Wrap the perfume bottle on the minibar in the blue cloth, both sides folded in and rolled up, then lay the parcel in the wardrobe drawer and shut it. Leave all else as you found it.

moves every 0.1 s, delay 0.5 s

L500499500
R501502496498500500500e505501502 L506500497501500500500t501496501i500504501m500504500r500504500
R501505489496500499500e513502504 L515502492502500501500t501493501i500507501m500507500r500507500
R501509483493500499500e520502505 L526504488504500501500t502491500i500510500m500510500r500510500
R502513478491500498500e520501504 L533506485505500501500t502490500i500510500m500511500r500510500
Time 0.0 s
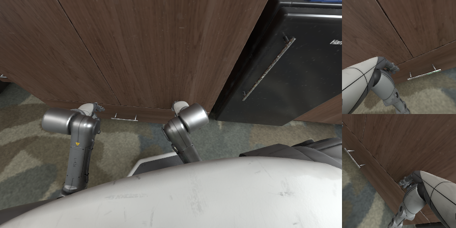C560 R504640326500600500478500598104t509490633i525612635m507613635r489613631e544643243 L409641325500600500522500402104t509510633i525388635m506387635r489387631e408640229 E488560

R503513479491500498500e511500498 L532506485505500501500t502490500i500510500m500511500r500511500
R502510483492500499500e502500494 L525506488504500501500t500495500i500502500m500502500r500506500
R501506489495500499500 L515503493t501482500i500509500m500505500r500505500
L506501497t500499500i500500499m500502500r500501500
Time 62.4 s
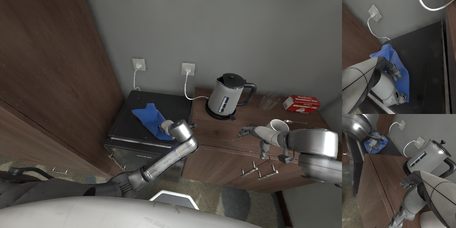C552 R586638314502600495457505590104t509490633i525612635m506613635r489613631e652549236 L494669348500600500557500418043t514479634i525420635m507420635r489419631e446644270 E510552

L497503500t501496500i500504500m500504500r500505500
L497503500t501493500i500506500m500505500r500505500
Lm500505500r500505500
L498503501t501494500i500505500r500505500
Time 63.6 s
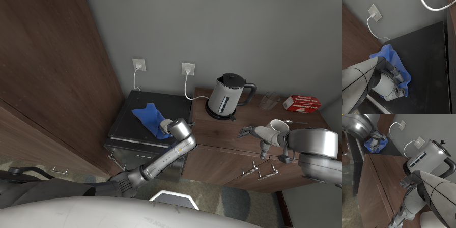C552 R586638314502600495457505590104t509490633i525612635m506613635r489613631e652549236 L493669350500600500557500418014t516465635i525435636m506435635r489438631e446644271 E510552

Lt500498499i500505499m500506499
Lt501490497i499505498m500503499
Lt503474491i497512495m499506497
Lt505461482i495520490m499510494
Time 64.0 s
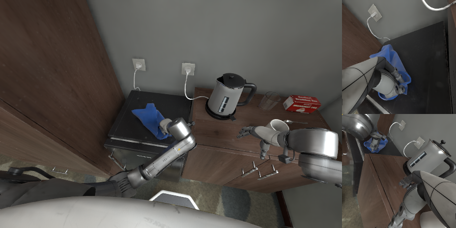C552 R586638314502600495457505590104t509490633i525612635m506613635r489613631e652549236 L493669350500600500557500418004t517461635i525441636m507440635r489445632e446644271 E510552

Lt506458478i494523488m499512493
Lt506459479m499512494
L498503500t506459479
L496497501t505459479
L492489502t506459479
L488479505t506459479
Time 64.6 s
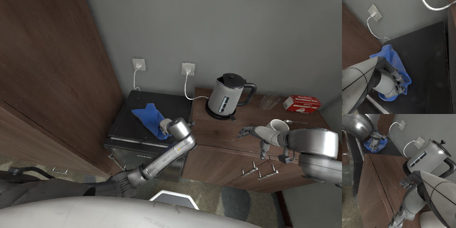C552 R586638314502600495457505590104t509490633i525612635m506613635r489613631e652549236 L492669350500600500557500418000t517459635i525443636m506442635r489448632e446644271 E510552

L486470507t505460478
L484465511t505460478e497495519
L481464516t505460478e496493525
L477464522t505460479e495491529
L475464528t505460479e495488532
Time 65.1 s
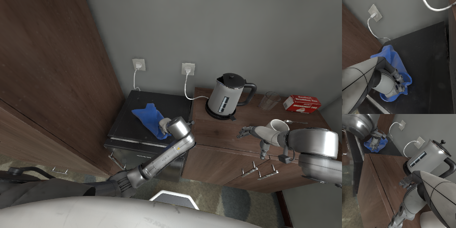C552 R586638314502600495457505590104t509490633i525612635m506613635r489613631e651549236 L491667350500600500557500418000t517458635i525443636m505442635r489448632e445643271 E510552

L473466531500499500500t505460479e497487532
L472469533t505460478e500487529
L471477534500498500500t505460478
L470485535501497501500t505460479
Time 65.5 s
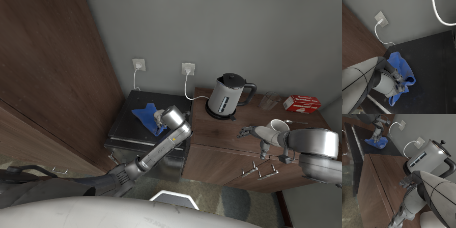C552 R586638314502600495457505590104t509490633i525612635m506613635r489613631e652549236 L484653355500600500557500418000t517458635i525443636m505442635r489448632e444642278 E510552

L470494535501497501500t505460479
L470500534501497500500t505460479
L471507532501497500500t505460479
L473512530501497500500t505460479
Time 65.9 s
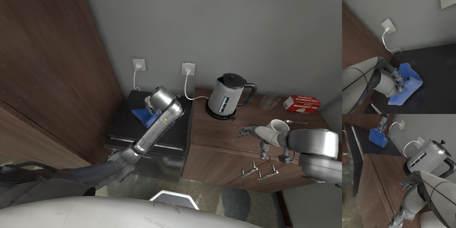C552 R586638313502600495457505590104t509490633i525612635m506613635r489613631e652549235 L473639368501600499558499418000t517458635i525443636m505442635r489448632e442637291 E510552

L476517527t505460479
L478521525t505460479
L482523521t505460479
L485523516t505460479e489498502
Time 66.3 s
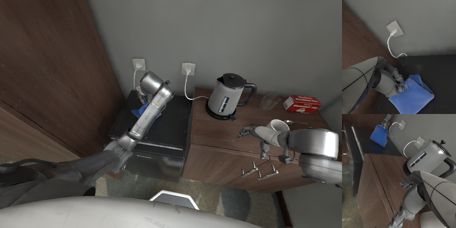C552 R586638313502600495457505590104t509490633i525612635m506613635r489613631e652549235 L461636384500600499561499421000t517458635i525443636m505442635r489448632e438632300 E510552

L489522511t505460479
L491522508t505460479
L492521507t505460479
L493520507t505460479
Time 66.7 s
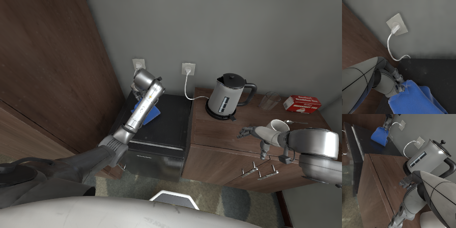C552 R586638313502600495457505590104t509490633i525612635m506613635r489613631e652549235 L451642396500600499563499423000t517458635i525443636m505442635r489448632e434629304 E510552

L494517505t505460478
L495513504t505460478
L497507502t505460479
Lt505460479
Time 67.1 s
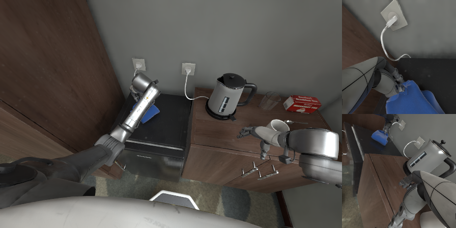C552 R586638313502600495457505590104t509490633i525612635m506613635r489613631e652549235 L446652402500600499563499423000t517458635i525443636m505442635r489448632e430628304 E510552

Lt505460479
Lt505460478
Lt505460479
L498500499t504469485i496517492m501507496r500496500
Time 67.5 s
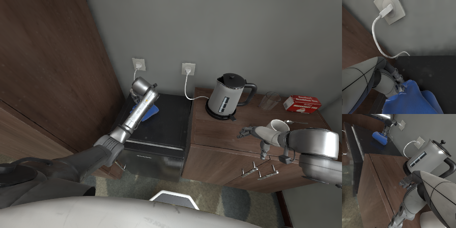C552 R586638313502600495457505590104t509490633i525612635m506613635r489613631e652549235 L444659405500600499563499423000t517458635i525443636m505442635r489448632e430629304 E510552

L498501500t500492496i499499498m501494499r500484501
L498502501t497514499i500482500m501487499r500481500
L498503501t497519500i501482500m500485500r500480500
L498504501t497521500i500483499m500485500r500488499
R498499500 L498504501t499509500i500494499m500492500
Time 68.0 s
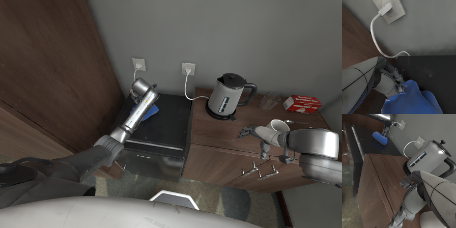C552 R586638313502600495457505590104t509490633i525612635m506613635r489613631e652549235 L443660405500600500563500423000t517458635i525443636m505442636r489448632e430629304 E510552

R482499505501499500500 L496503503t500501500i500499500
R462498512501498500500 L494502505m500500501
R450497517501498500500 L492502507i500501500
R448497518501498501500 L491501509i500501500
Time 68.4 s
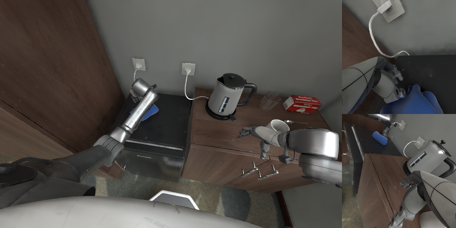C552 R586638313502600495457505590104t509490633i525612635m506613635r489613631e652549235 L443661406500600500563500423029t515472634i525426636m506428635r489426632e430629304 E510552

R449497517502498501500 L490499510
R449497517502497500500e481534547 L489496510
R449497518502497500500e476530550 L489483505
R449498518502497501500e472528548 L491467498
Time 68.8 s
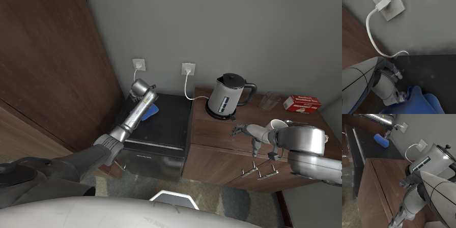C552 R576638317502600496456504590104t509490633i525612635m506613635r489613631e651555241 L441663408500600500563500423037t514476634i525423636m506423635r489423631e429628305 E510552

R450499520 L492461488501504500500
R452499521501498501500 L492463479501507501500
R453499523502497501500 L493475471502511501500e477508482
R454500525502497500500 L494488467502514500500
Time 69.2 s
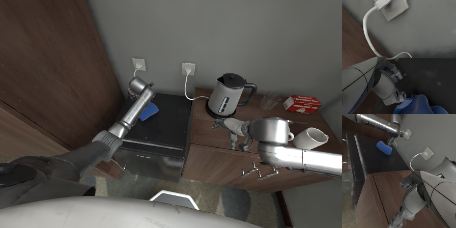C552 R554637325501600498453502588104t509490633i525612635m506613635r489613631e645572259 L437662412500600499563499423036t514475634i525423635m506423636r489423631e428626308 E510552

R454502527501497500500 L494496466502516500500
R455502529501497501500e461508535 L494499466502516501500
R457501530502498501500e461505532 L495501465502515500500
R457501529502498501500e461504529 L496501465502515500500
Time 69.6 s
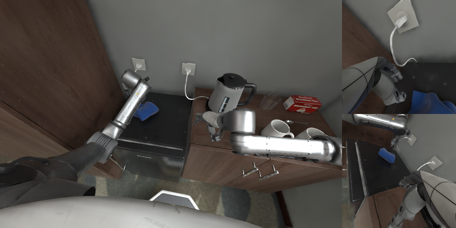C552 R533637334500600499450501586104t509490633i525612635m506613635r489613631e632583279 L434647406500600502558502418036t514475634i525423635m506423636r489423631e423626306 E510552

R457502529502497501500e460503526 L496500466502516500500
R458502529502497501500e459503523 L495500466502516500500
R458502530502497502500e458501521 L496501466502516500500
R457502530502497502500 L496501465503516500500
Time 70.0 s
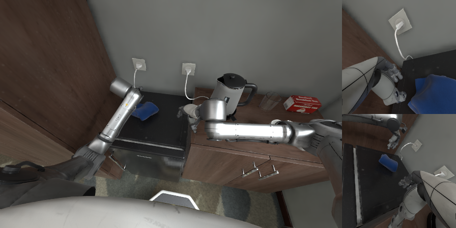C552 R514638347500600500446500584104t509490633i525612635m506613635r489613631e615588296 L432645392499600506538506407036t514475634i525423635m506423636r489423631e412632293 E510552

R458502530502498501500 L496500465503516500500
R458502529502498501500 L495500466502516500500
R458501530502498502500 L495501466502515500500
R459501530502497502500e453494512 L496501466503515500500
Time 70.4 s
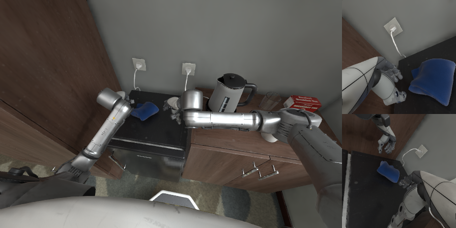C552 R493639361499600501442498581104t509490633i525612635m506613635r489613631e592589311 L430646376500599510512510401036t514475634i525423635m506423636r489423631e399634273 E510552

R466501525e460493508 L497500471502513500500
R476500518502499501500 L498500478501510500500
R488500511502499501500 L500499487501506500500
hold
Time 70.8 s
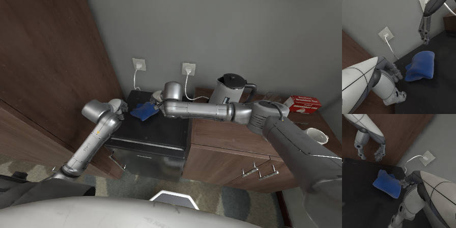C552 R476641373498600502439497579104t509490633i525612635m506613635r489613631e577588317 L428646364502599514492514401036t514475634i525423635m506423636r489423631e390632261 E510552

L501499499
R502499499
hold
hold
